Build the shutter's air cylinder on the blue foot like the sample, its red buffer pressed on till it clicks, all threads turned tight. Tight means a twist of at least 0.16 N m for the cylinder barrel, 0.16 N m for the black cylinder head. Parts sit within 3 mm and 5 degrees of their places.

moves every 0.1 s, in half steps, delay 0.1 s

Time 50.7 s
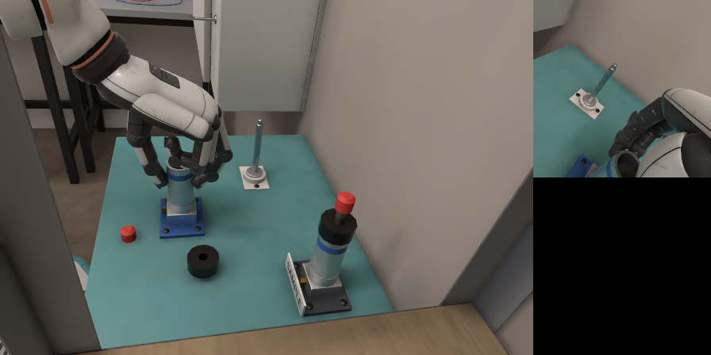C539 R477592362499600501597501525030t517541676i534592677m508592678r486557589l470556580e354499385

R498498499498548499500t509528491r499501496l500501497
R498498499498544499500
R498498499498542499500t511528491r499501496l500501497
R498498499498542499500
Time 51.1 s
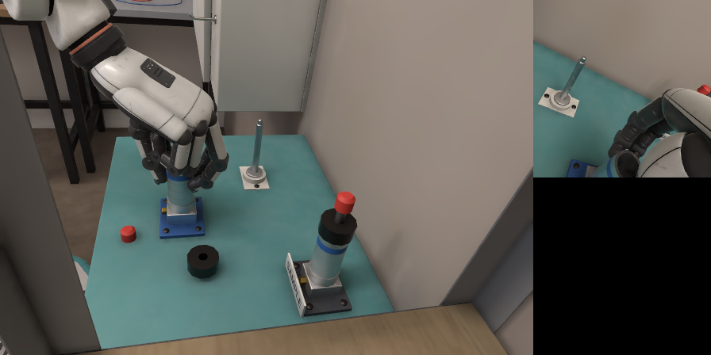C539 R477592362500600501600500490029t515542676i535592677m508593678r486558585l470558576e348498387

R498498499497542501500t514528492r500501497l500501497
R498498499499544502500
R499498497499550502500t517527491i496487496m499483493r500502498
R497498497499552502500
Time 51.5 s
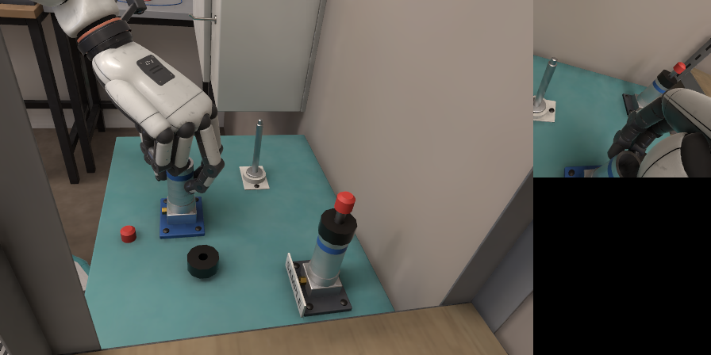C539 R477592362500600501592500461028t513543675i535591677m509594678r486558581l469559573e346498388

R497498497499554502500t520528492m499482493r499502499
R499498502499550502500i497485496m500487495r499502499
R501498503499532502500t520527491
hold
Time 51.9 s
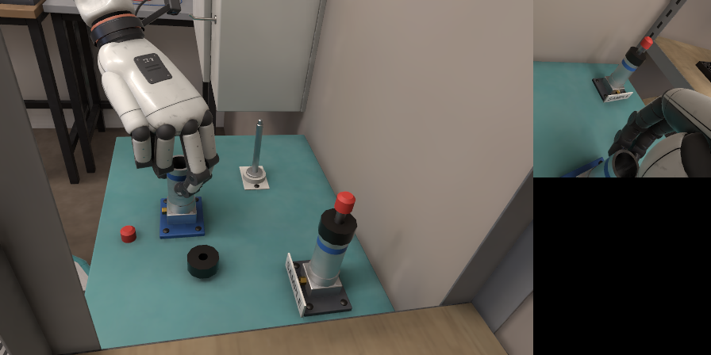C539 R477592361500600500572500431026t513543675i534593678m508589677r485560580l469559572e350498387

Rt521527491i497483495m500493497
R506498507500502500500
hold
Rt522527491
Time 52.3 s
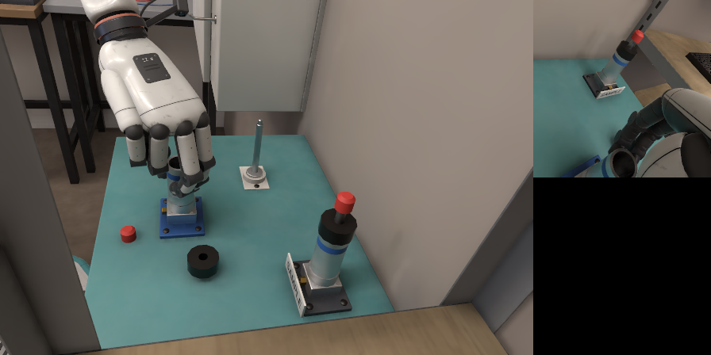C539 R476592361500600500569500427024t514544675i534593678m508586676r485561580l469559572e350498387

Rt514521494i497487496m500495498
Rt506507499i499495499m500498499
Rt500499500i500501500m500501500
Rt501499500m500501500
Rt502498500i500502500m500502500
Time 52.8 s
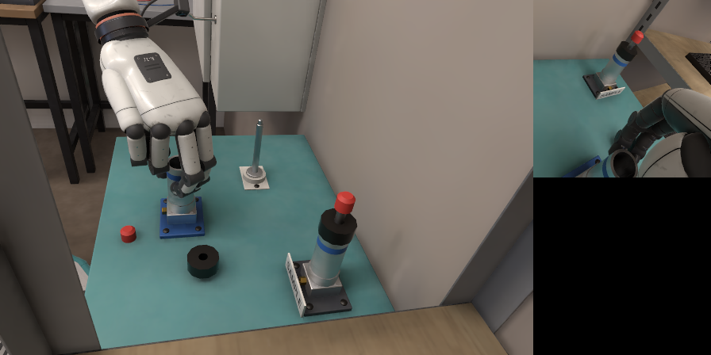C539 R477592361500600499568500427028t511542675i534594678m508588676r485561580l469559572e351498387

Ri500503500m500502500
R502498505t504494500i500506500m500507500r500499502l500499502
Rt507488501i500510500m501515501r500500505
R499494502t509485501m501518501r500499506l501497507
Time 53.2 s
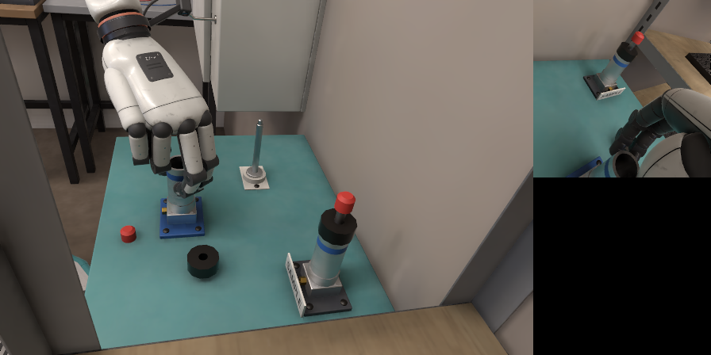C539 R477591362500600500568499427037t514537675i534599678m508593676r485560581l469559573e351498387

R497474501t505492501m501511501r500499504l501499504
R497452501t502498500m500502500r501496506l502497505
R498448499m500498500r501497505l501498504
R498458499i499500500r500499506l501498504
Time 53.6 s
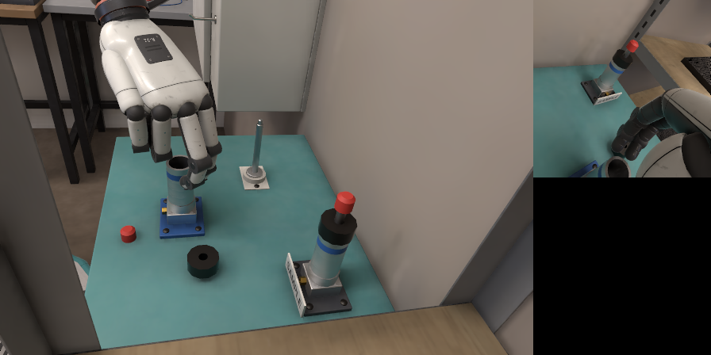C539 R477585362501600500568499427058t521527676i534605678m509606677r486558588l470555579e349498388

R500476500r500500503
Rr500500503l500501502
Rr500500502
R498500499l500501502
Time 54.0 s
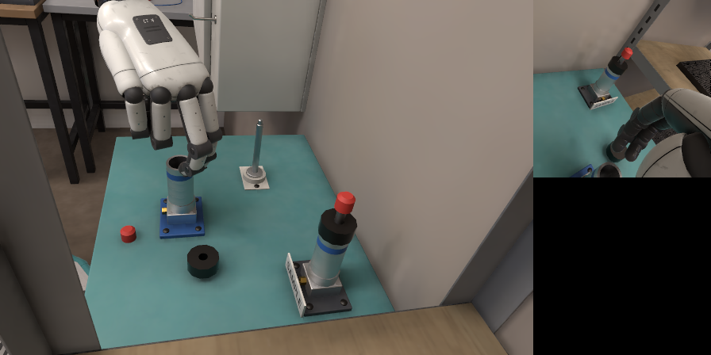C539 R477580362500600500568500427057t521527676i533606678m509606677r486557593l470555583e349498388

hold
Rt500496501i499506501m499494498
Rt500483503i496520503m498473482
Rt500471502i493529502m499462458
Rt501469499i493533497m501466438
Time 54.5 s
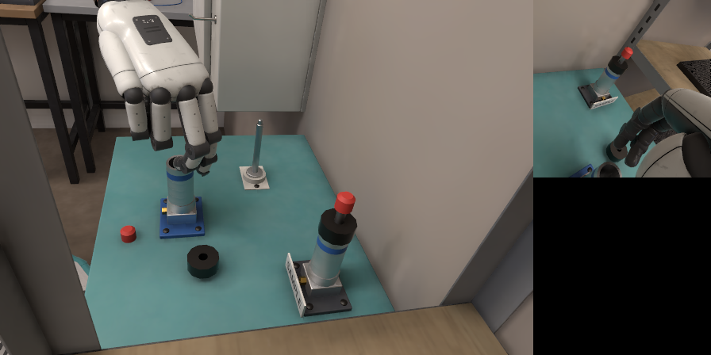C539 R477581362500600500568500427066t521516679i531620681m507587666r486557594l470555585e349498388

Rt501475496i492522495m502483454
Rt500485497i495512496m501496477
Rt500492498m500499492
Rm500500494
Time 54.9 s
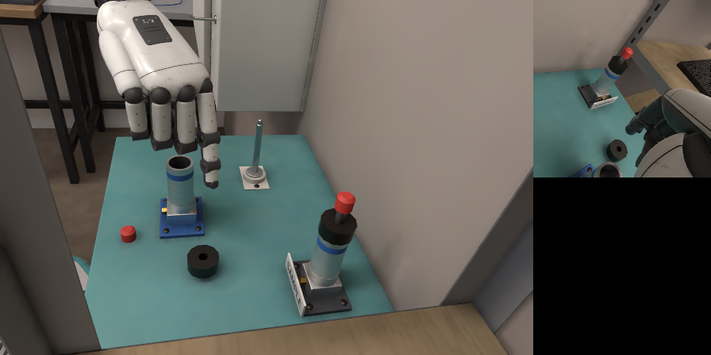C539 R477581362500600500568500427099t521485675i522648676m509562610r486557594l470555585e349498388

hold
hold
hold
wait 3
R507492514500492500500t500511502i500488502
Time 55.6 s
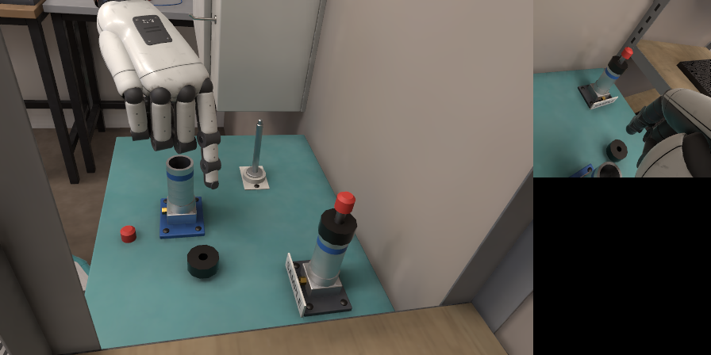C539 R477581362500600500568500427099t522484675i522648676m509561606r486557594l470555585e349498388

R517486531499482497500t500516502i500482502
R521482537496466494500t500515501i500484501
R521482537493450491500t500511500i500488500
R519482537493442491500t500510500i500488500
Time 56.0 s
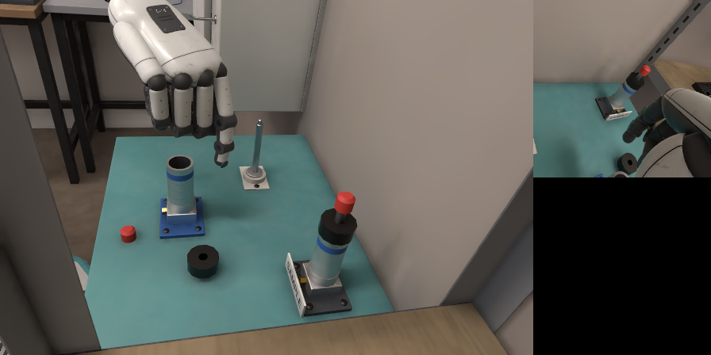C539 R481578368503600498581497442074t521501677i522630678m509561606r486557594l470555585e348498388

R518486534493440491500t500511500i500488500
R517486531493442491500t500511500i500488499
R516486529493446491500t500509500i500488491
R516488524492450492500t500508498i500488484
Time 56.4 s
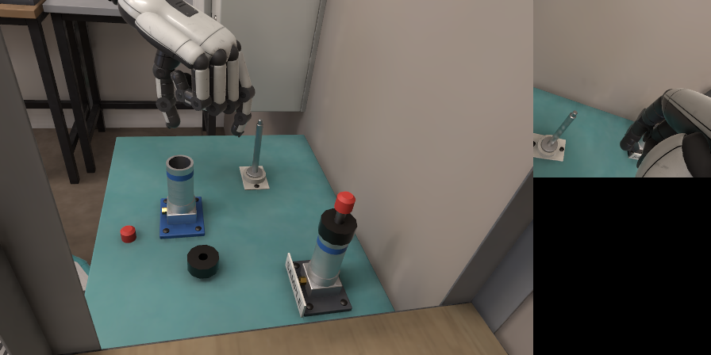C539 R486575377510599493599489488050t522515677i522611676m509561606r486557594l470555585e344498388

R516490524492454492500t500509494i502489481
R516490524492454494500t500510486i502490487
R516490524490454493500t501509483i502490494
R517492527489450495500t500504490i501491499
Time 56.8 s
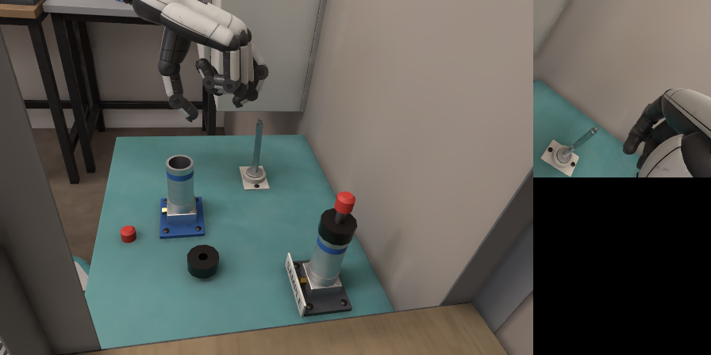C539 R490573381516598490597486520032t522526667i524598657m509561606r486557594l470555585e346498388

R518494530488448497500t501506491i500495500
R521492531486444496500t502510495i500497500
R522494534484440497500t502511495
R522496534482440496500t501508498
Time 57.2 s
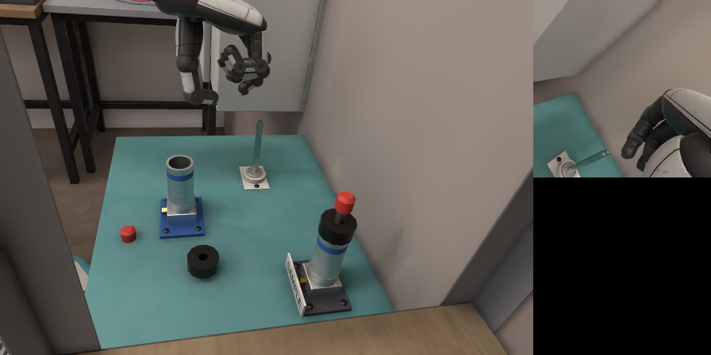C539 R495572388523596486580489559019t524536656i524592657m509561606r486557594l470555585e353499387

R525502533484444497500t500500499
R527512529485454500500t500501499i501496499m500501498r500500498l501500499
R529522524489466500500t500499500i500499500m500501500r499500500l501500500
R523530512494482499500t500501500i500499499
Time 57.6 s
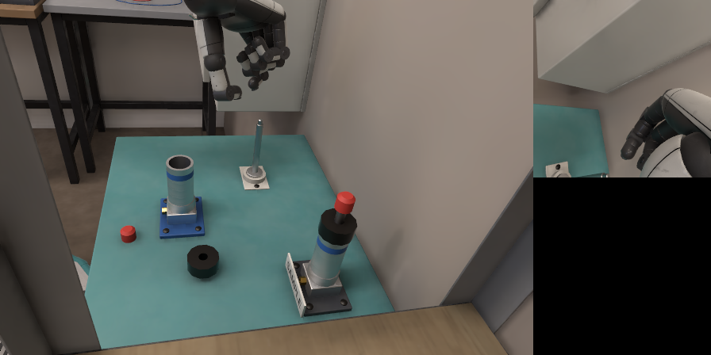C539 R501573395530594483551499586014t524540654i525590656m509562604r486557593l470555584e365500385

R513530499500494500500t500505499i500496498m500500498r500500498l500500498
R504516495t500502500i500500501m500500501r501500500l500500501
R500504496t500502500i500499500m500500501l501500500
Rt500499501i499502501l500500501
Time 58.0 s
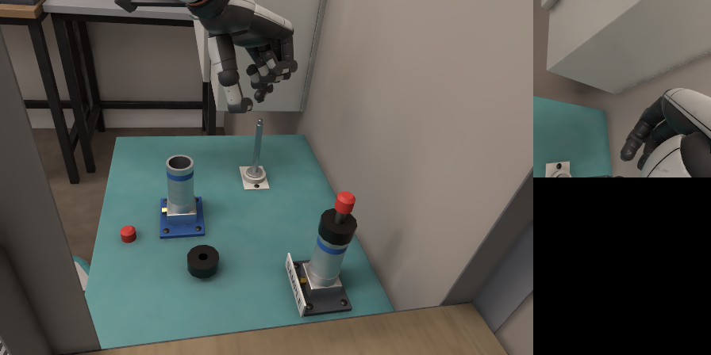C539 R504578395531594484546500589011t524543654i525589656m509562604r486557593l470555584e371502385

Rt500500501
R498500499r499500500
R503514497
R509530495
R514542493
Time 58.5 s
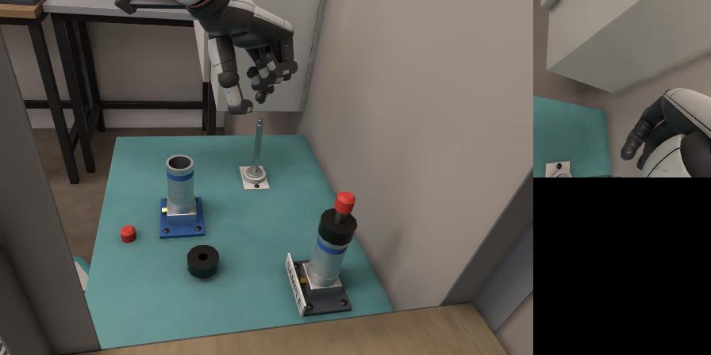C539 R504580395531594484547500589012t524543655i525590656m509562605r486557593l469555584e372502385

R512540492
R510534491
R507522494
R503512497
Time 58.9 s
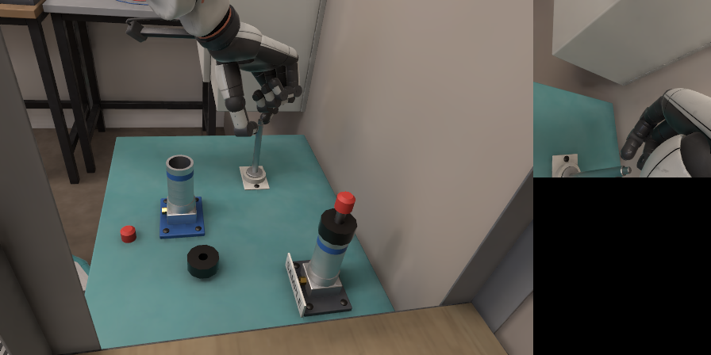C539 R507589393531594484546500589012t524543655i525590656m509562605r486557593l469555584e376504384

R498502499
hold
hold
Rt500503500i500497500
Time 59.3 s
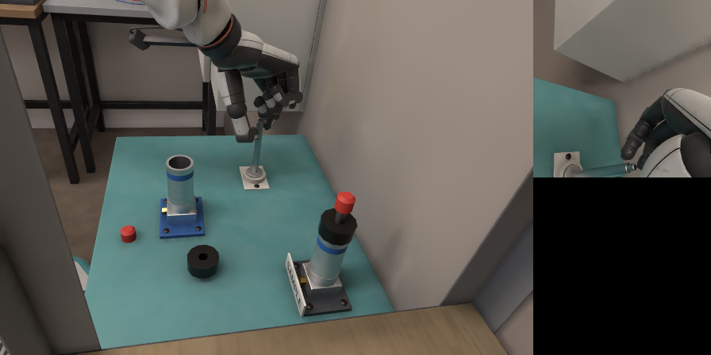C539 R508590393531594484547500589012t524543655i525590656m509562605r486557593l469555584e377504384

Rt500505500i500495500
Ri501495500
R498498499t500503500i501495500
Rt500502500i501495500
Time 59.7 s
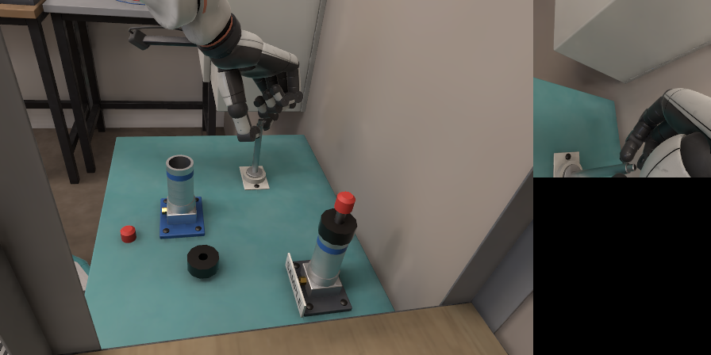C539 R508590393531594484547500589005t524547655i525586657m509562605r486557593l469555584e377504384

Rt500502500i500495500
Rt500503500i500495500
Rt500504500i500495500
Rt500499500i500498500
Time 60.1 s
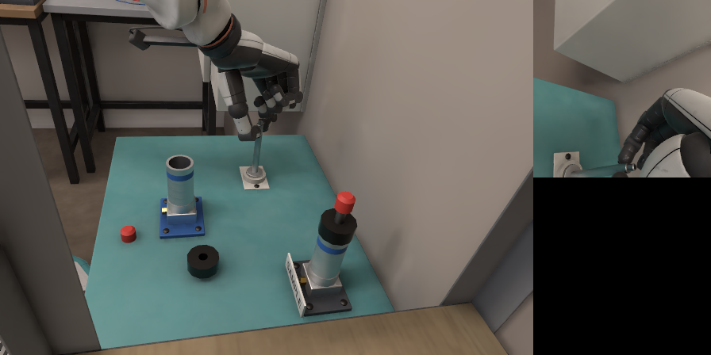C539 R508590393531594484547500589000t524550655i526580657m509562605r486557593l469555584e377504384

Rt501501498i501497498m500500499
Rt501504497i501495496m500500496r500500496l501501497
Rt501508497i501493496m500499495l501501496
R498496499i501494497m500500495r500500496
R498488499i501494497m500500495r500500496l501501496
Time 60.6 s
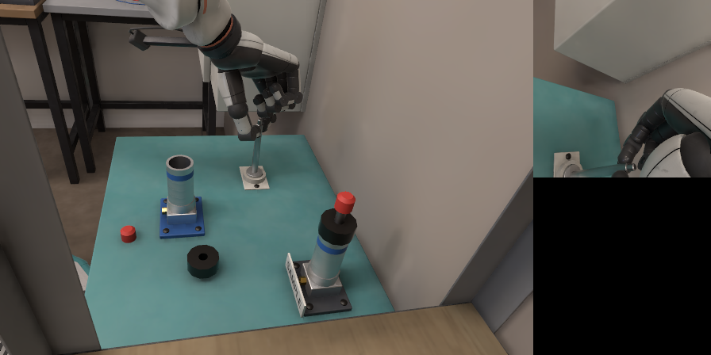C539 R508591393531594484547500589000t525551654i526579656m509561600r486557590l470556581e377504384

R496476498i501493497m500500496r500501496
R494460498m500500496r500501496l501501497
R489446491m500500496r500501496l500501497
R474430474
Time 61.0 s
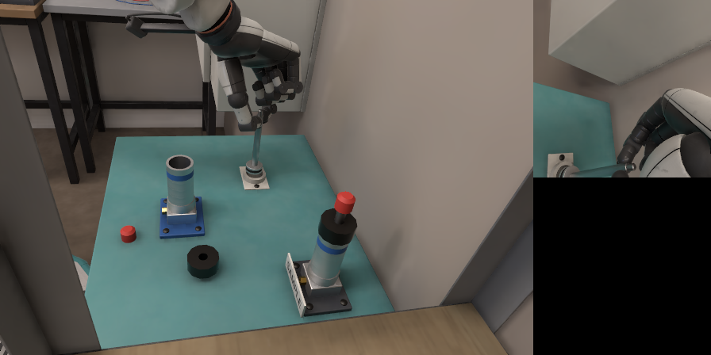C539 R508585393531594484546500589000t525551654i526579656m509562596r486558586l470557577e376503384

R459416454503500499500m500500496r500501496l500501497
R446416439
R439424434504500500500m500501497r500501497l500501497
R435430428504500500500
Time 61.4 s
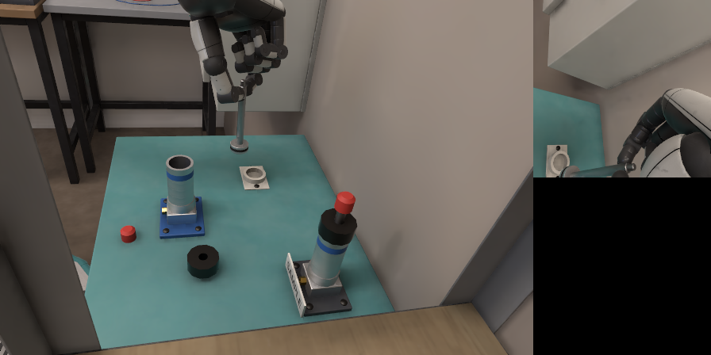C539 R497565381533593486546497589000t524551654i526579656m509562591r486559581l469559574e364500383

R432436425t501507497m500502498r499502498
R432450425502502501500
R438468432504502502500
R456496450
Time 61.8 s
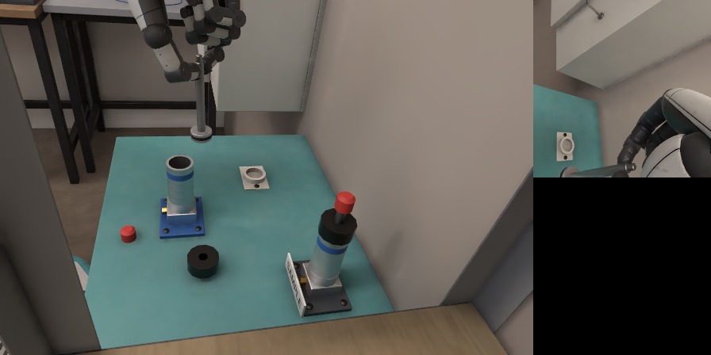C539 R484555367535593488547493588000t524551654i526579656m509564589r486560579l469559572e356499384

R474520469
R489532486498500504500
R495530496
R498516499
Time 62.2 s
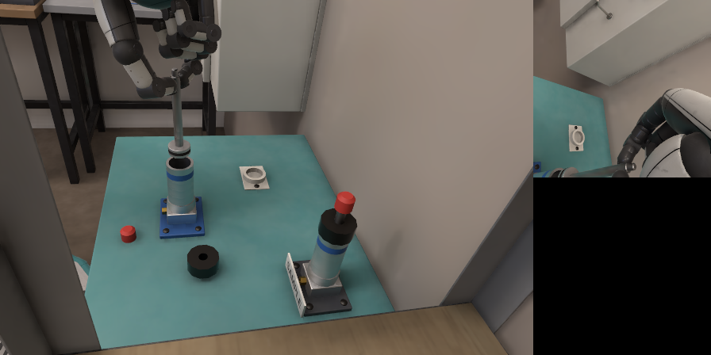C539 R479559361534593489546493588000t524551654i526579656m509564589r485560579l469559572e354499384

hold
hold
R498502499
R498506499
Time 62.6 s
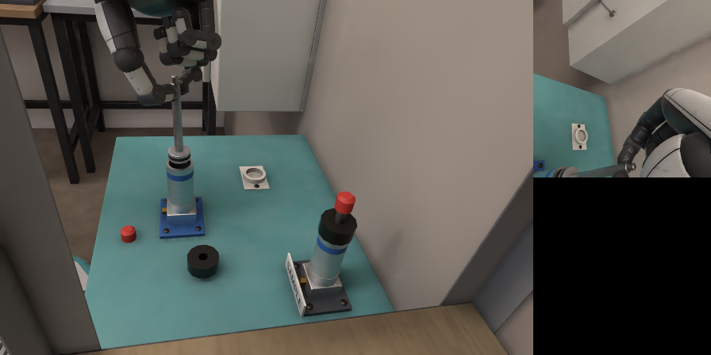C539 R479561361534593489547494588000t524551654i526579656m509564589r485560579l469559572e354499384

R498508499
R498508499
R498506499
R500504500
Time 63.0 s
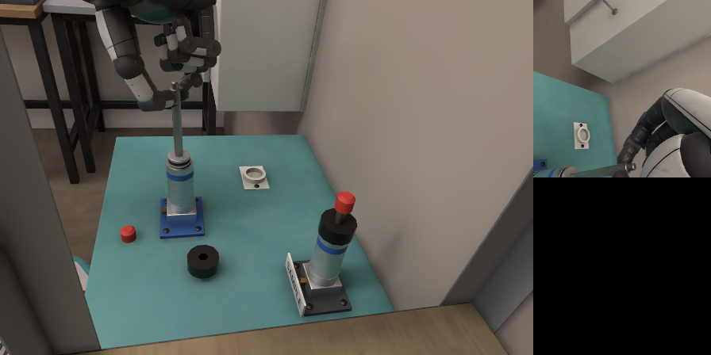C539 R479563361534594489547494588000t524551654i526579656m509564589r485560579l469559572e354499384

hold
hold
hold
R496512500
R496528500
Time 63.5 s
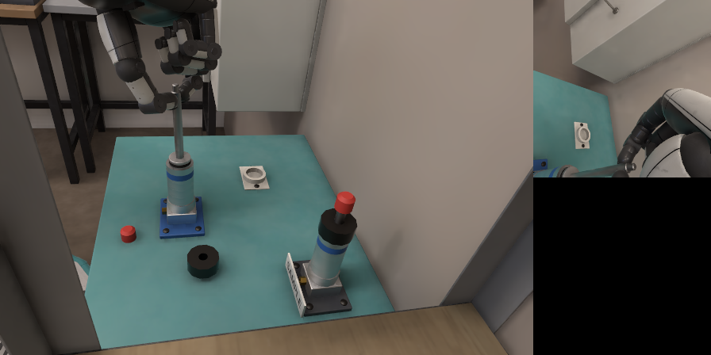C539 R479563361534593489547494588000t524551654i526579656m509564589r485560579l469559572e354499383

R496540500
R497546501
R498546499
R498546499
